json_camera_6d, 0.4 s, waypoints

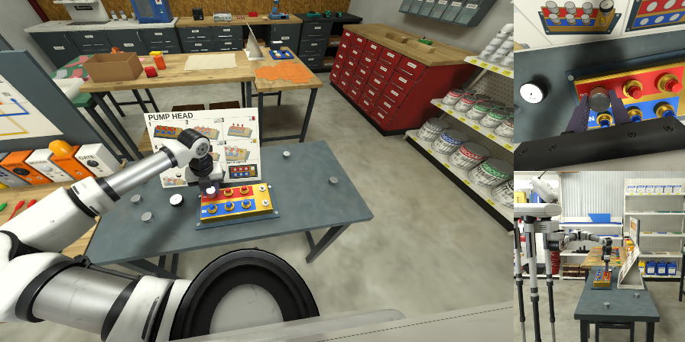R -166 72 623, 0 65 76, 98 -16 13, 33. Base. Head -7 50. Camera 606, 0 -65 -76
{"arm": {"position": [-0.166, 0.072, 0.623], "rotation": [-0.207, -0.745, 0.634, 0.978, -0.158, 0.134], "gripper": 0.033}, "base": [0.000, 0.000, 0.000], "head": [-0.123, 0.866]}

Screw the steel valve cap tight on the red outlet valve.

{"arm": {"position": [-0.166, 0.073, 0.624], "rotation": [0.038, -0.763, 0.646, 0.999, 0.033, -0.021], "gripper": 0.047}, "base": [0.000, -0.001, 0.000], "head": [-0.123, 0.866]}
